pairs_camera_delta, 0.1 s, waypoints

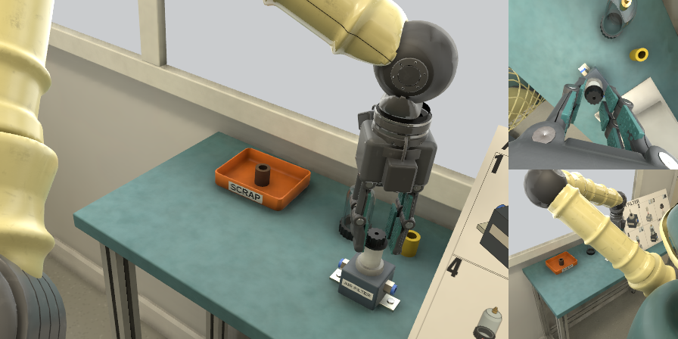R 160 79 706, -5 84 54, 100 7 -1, 34. Camera 1353, 5 -84 -54

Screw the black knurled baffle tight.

position x=+0 y=+0 z=+0 rotation rx=+2.0 ry=-32.8 rz=-21.2
